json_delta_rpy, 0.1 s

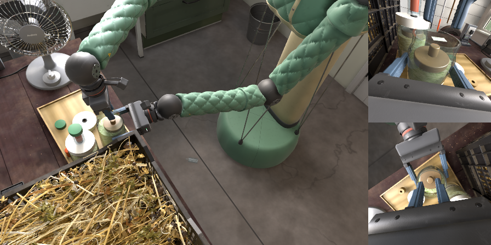R 949 149 972, -21 4 -98, 21 98 0, 27. L 952 148 883, 98 -10 -17, -11 -99 -1, 91. Base. Camera 1039 751 1771, -30 -48 -82, -90 44 6

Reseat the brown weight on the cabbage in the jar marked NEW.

{"right": {"position": {"x": -0.2, "y": -0.6, "z": -6.1}}, "left": {"grip": 0.71}}
